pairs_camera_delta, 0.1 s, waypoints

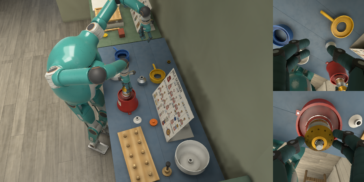R -75 -23 1667, 3 63 78, 53 65 -54, 53, tips 0 -35 146, 12 35 147, -12 35 147. L 70 -390 1785, 4 62 78, 67 56 -48, 33, tips 0 26 145, 12 -25 146, -12 -24 146. Base. Camera 1470, -4 -63 -78

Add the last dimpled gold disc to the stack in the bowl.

R: position x=+1 y=+13 z=+16 rotation rx=+0.0 ry=+0.0 rz=+0.0 grip=-3 thumb thumb_x=+0 thumb_y=+1 thumb_z=+0 index index_x=+0 index_y=-1 index_z=+0 middle middle_x=+0 middle_y=-1 middle_z=+0 | L: position x=+1 y=+0 z=+0 grip=+1 thumb thumb_x=+0 thumb_y=+0 thumb_z=+0 index index_x=+0 index_y=+1 index_z=+0 middle middle_x=+0 middle_y=+1 middle_z=+0 | base forward=+0 left=+0 turn_left=+0.0
